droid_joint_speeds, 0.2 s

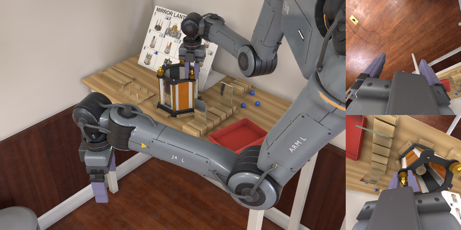R joints 7 6 65 86 -50 -96 -93, 290 -587 176, 0 0 -100, 98 -21 0, 25. L joints 17 -6 -22 85 2 -103 20, 495 63 246, 0 0 -100, 0 -100 0, 94. Torso joints 656. Base. Camera 281 712 917, 6 -81 -58, -100 -5 -3

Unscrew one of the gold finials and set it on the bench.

[0.03, 0.04, 0.04, -0.08, -0.31, 0.01, -0.43, 0.61, 0.00, 0.00, 0.00, 0.00, 0.00, 0.00, 0.00, 0.00, 0.000, 0.000, 0.000, 0.00]
